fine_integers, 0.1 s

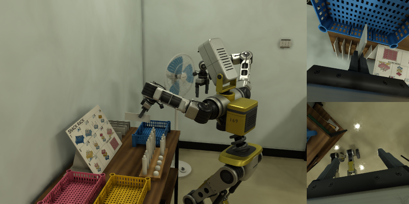R 378 -278 244, 0 0 -100, 0 -100 0, 110. L 558 171 159, 45 27 -85, -51 86 0, 3. Base. Camera -749 1470 867, 64 -70 -32, -74 -67 -1
37753,-27793,24441,-31416,-2,7,11000,55786,17091,15918,-6912,25058,1952,298,0,0,0

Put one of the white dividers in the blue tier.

37753,-27796,24437,-31414,-2,1,11000,52668,13145,15170,-6859,24947,2026,16,0,2,5
